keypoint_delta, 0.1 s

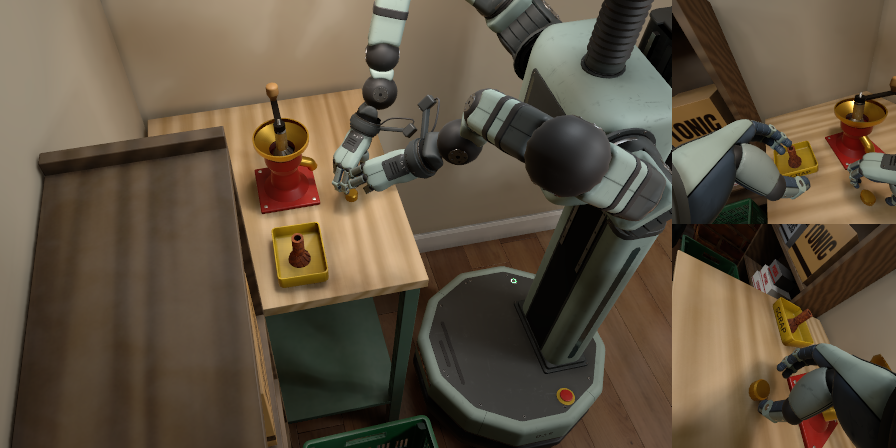R 17 982 891, -1 100 0, -66 0 -76, 42, tips 13 12 104, 20 67 105, 6 67 105, -8 34 55. L 44 809 749, -24 82 51, 91 1 41, 42, tips 13 -12 104, 20 -66 105, 5 -66 105, -9 -34 55. Base. Camera 1833, -1 78 62, 100 2 0

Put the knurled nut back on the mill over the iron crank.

R499502499497499497503499504t500502500i500499500m500499500r500500500 L500500500t500500500i500500500m500500500r500500500 B500500500
